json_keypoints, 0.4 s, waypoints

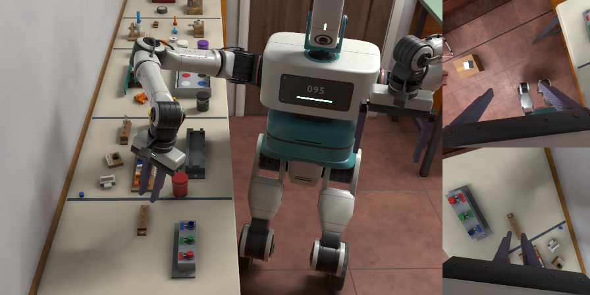R 513 -377 98, 3 -23 -97, -30 -93 21, 26. L 397 190 264, 0 0 -100, 0 -100 0, 128. Base. Camera 1429 26 1008, -77 -18 -61, -24 97 2
{"right": {"points": [509.0, -349.5, 214.9, 519.4, -355.9, 93.3, 505.9, -398.5, 103.0]}, "left": {"points": [397.3, 190.3, 384.3, 397.4, 116.2, 264.4, 397.3, 264.2, 264.2]}, "base": [0.0, 0.0, 0.000]}

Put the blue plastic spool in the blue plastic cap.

{"right": {"points": [490.6, -405.0, 210.0, 487.6, -433.0, 91.2, 506.2, -471.0, 108.5]}, "left": {"points": [397.3, 190.3, 384.2, 397.4, 116.2, 264.2, 397.3, 264.2, 264.1]}}
